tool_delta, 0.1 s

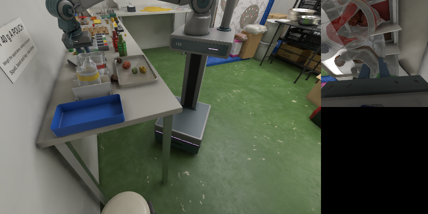R -360 295 705, 1 95 31, -98 7 -20, 20. Base. Camera 1236, 0 66 75, 100 0 0

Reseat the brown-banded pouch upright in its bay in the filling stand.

R500503500498501501510 B500500500
